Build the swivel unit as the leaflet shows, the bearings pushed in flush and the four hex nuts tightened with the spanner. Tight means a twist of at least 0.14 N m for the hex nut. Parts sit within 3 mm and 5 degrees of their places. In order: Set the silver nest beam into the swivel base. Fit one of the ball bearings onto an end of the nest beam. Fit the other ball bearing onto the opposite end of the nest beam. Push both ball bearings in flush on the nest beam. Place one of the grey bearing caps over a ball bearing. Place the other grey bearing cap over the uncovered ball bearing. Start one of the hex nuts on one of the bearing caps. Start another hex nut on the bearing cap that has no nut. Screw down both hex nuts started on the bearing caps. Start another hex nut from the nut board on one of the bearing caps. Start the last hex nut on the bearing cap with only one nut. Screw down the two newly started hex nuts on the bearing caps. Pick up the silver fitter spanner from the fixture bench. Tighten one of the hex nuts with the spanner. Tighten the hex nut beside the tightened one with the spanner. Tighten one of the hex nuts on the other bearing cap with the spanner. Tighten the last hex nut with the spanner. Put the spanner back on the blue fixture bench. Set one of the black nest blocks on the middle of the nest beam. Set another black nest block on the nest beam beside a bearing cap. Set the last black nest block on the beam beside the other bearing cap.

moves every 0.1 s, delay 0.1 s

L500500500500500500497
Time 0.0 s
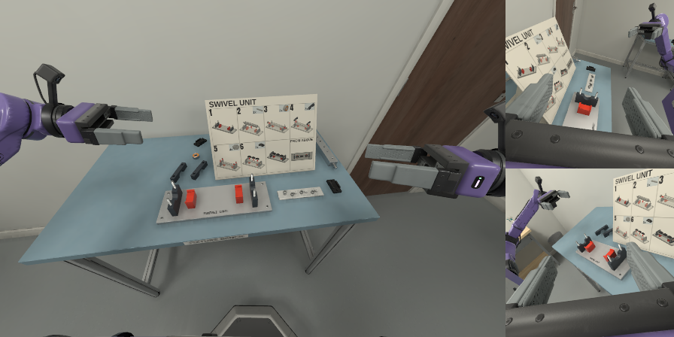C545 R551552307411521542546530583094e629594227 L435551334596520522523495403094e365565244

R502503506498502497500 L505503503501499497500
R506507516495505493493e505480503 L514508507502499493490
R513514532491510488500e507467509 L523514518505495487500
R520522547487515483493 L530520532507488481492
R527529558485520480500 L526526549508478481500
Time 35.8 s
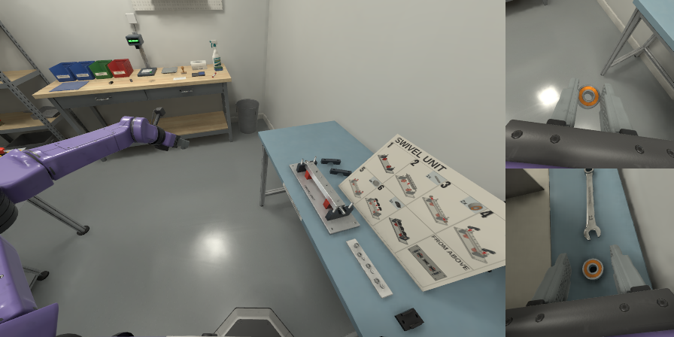C545 R677646327481569570597501526054e631585231 L422610397528571565591501459030e384557281

hold
hold
hold
hold
R500500500500500500460
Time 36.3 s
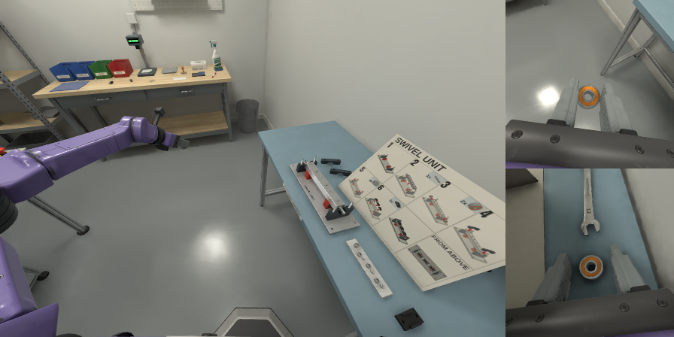C545 R677650327482569570597500525054e631585233 L422610397528571565591501459030e384557281

R500500500500500500460
R500500500500500500464
hold
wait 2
R499489500
R499478500
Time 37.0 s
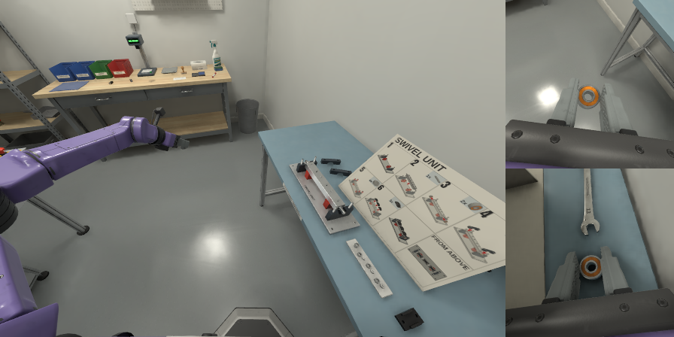C545 R677651327482569570597500525031e631585233 L422610397528571565591501459030e384557281

R501463498
R503451494501501501500
R505438490501502501500
R505428488501503502500
R504421486500504502500
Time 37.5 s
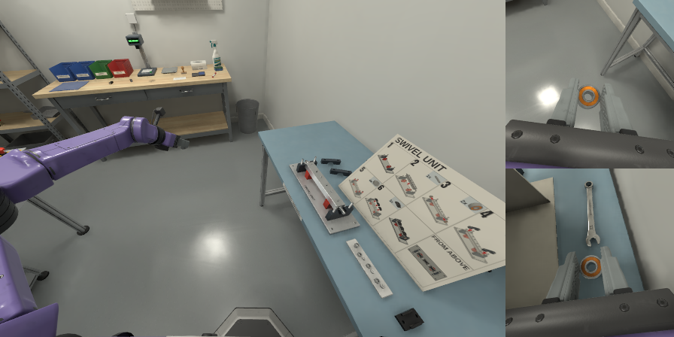C545 R678633326482568571597500524031e631586227 L422610397528571565591501459030e384557281

R501418487500504502500
R498418487500504502500
R494418488500503502500
R488419489501503503500
R481420491
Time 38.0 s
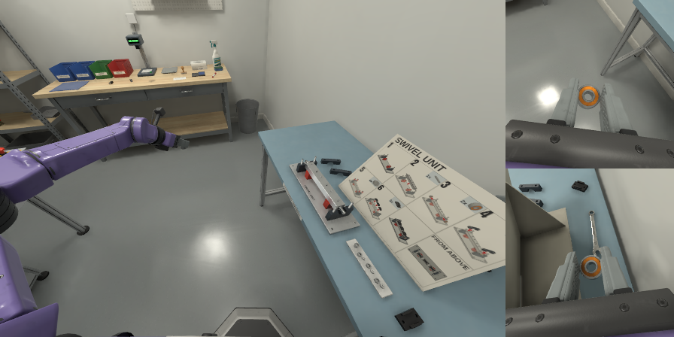C545 R678599320485568572598503518031e630584222 L422610397528571565591501459030e384557281

R469425492500501502500
R458432494
R443448496499499501500e499498493
R432465497499497501500e497503486
R424490498499495500500e495511480
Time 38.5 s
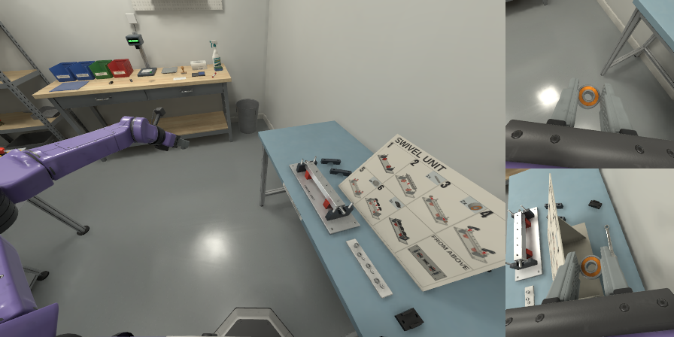C545 R663571317485567572599504516031e631582222 L422610397528571565591501459030e384557281

R421511498499493499500
R423530499499492499500
R426542499498492499500
R431550499498491499500
R434555498498491499500
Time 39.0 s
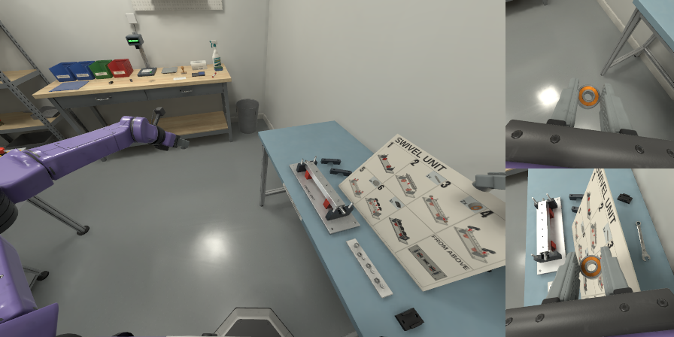C545 R633578316481569570597502524031e628589213 L422610397528571565591501459030e384557281

R438559497499491499500
R441561496499492499500
R445561494499492500500
R450557494500493500500
R460548495500494500500
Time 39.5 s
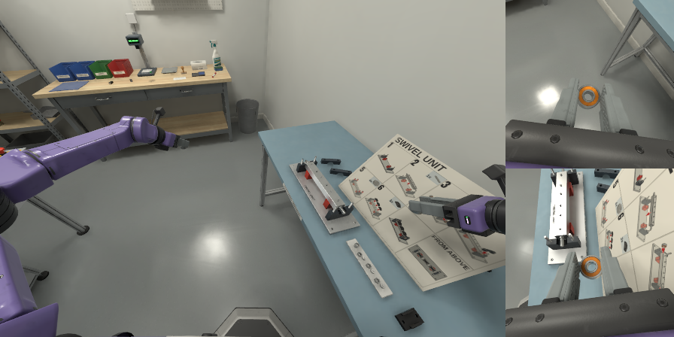C545 R608602315475571566594500534031e621598203 L422610397528571565591501459030e384557281

R470537496
R483522497500497500500
R492511498
hold
hold
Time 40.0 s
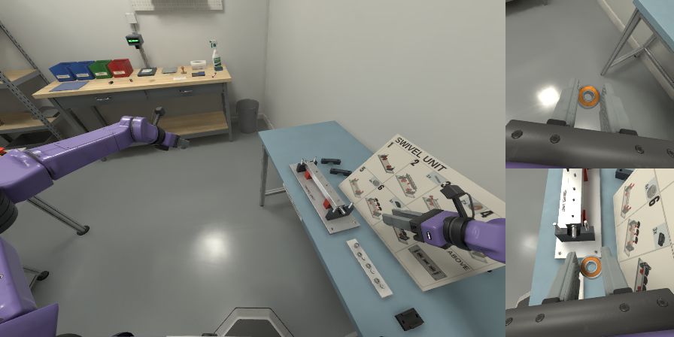C545 R599615313472570565592500539031e617602198 L422610397528571565591501459030e384557281

hold
B500500501
B500500507
B500500520
R499499500 L499500499 B501500537
R498499501 L497500499 B501500551
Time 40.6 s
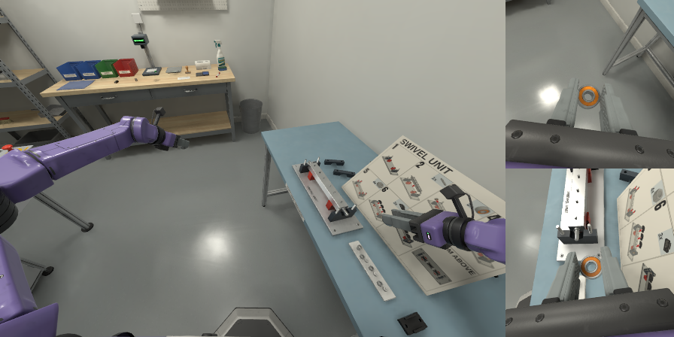C545 R599615313472570565592500539031e616602197 L421610397528571565591501459030e384557281

B501500563
R498500501 L497500500 B501500571
R499500500 B501500577
L499499499 B501500579
B501500579
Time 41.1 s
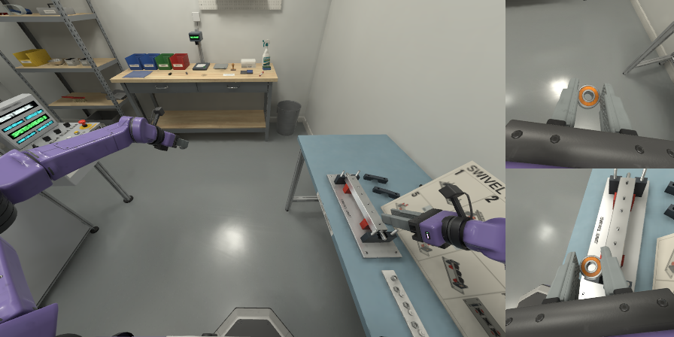C545 R599615313472570565592500539031e617602198 L421610396528571565591501459030e384557281

B502500574
B501500567
B501500556
B501500544
L502499499 B501500529
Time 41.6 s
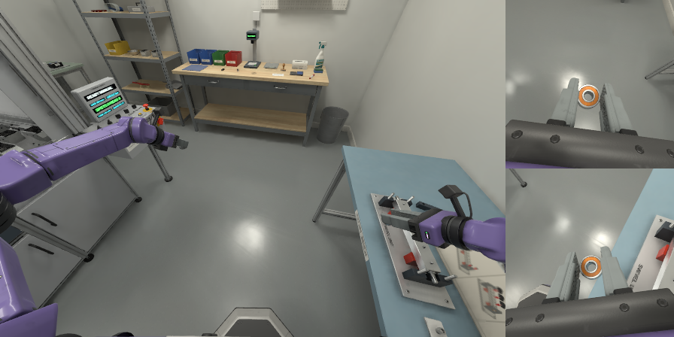C545 R598615314472571565592500539031e617602196 L421610396529571565591501459030e385557282

R502500499 L503500501
L504500501 B505500500
R502500498 B515500489
B527500482
B538499475
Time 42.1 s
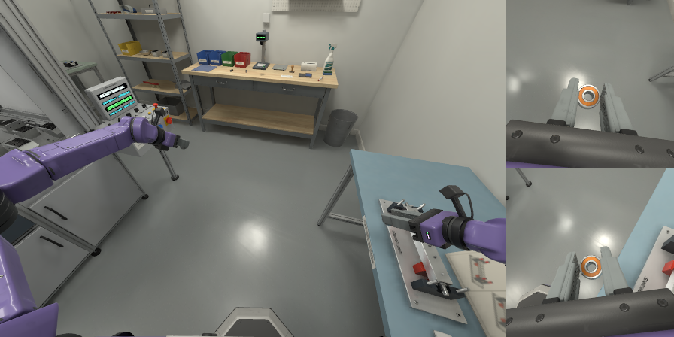C545 R599614314472570566592500539031e617602199 L422609397528570565591501459030e384557281

R501501504499500500500 B549499469
L501502503 B557498464
B564498460
B569497456
L501500501 B572497455
